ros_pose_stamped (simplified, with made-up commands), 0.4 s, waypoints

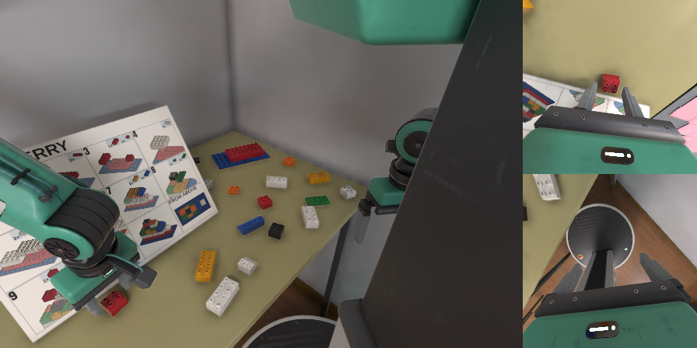R 123 -101 108, 0 0 -100, 0 -100 0, 110. L 101 426 36, 13 16 -98, -79 62 0, 47. Base. Camera -204 190 491, 82 -11 -56, -12 -99 1
right_pose: {position: {x: 0.1232, y: -0.1013, z: 0.1081}, orientation: {x: 1.000, y: 0.000, z: -0.001, w: 0.001}}
right_gripper: {position: 0.1100}
left_pose: {position: {x: 0.1014, y: 0.4261, z: 0.0362}, orientation: {x: -0.435, y: 0.895, z: 0.045, w: 0.094}}
left_gripper: {position: 0.0475}
base: {forward: 0.0000, left: 0.0000, turn_left: 0.000}

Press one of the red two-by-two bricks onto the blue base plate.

right_pose: {position: {x: 0.1232, y: -0.1011, z: 0.1082}, orientation: {x: 1.000, y: 0.000, z: -0.001, w: 0.000}}
left_pose: {position: {x: 0.1013, y: 0.4250, z: 0.0213}, orientation: {x: -0.435, y: 0.894, z: 0.046, w: 0.094}}
base: {forward: -0.0001, left: 0.0000, turn_left: 0.000}
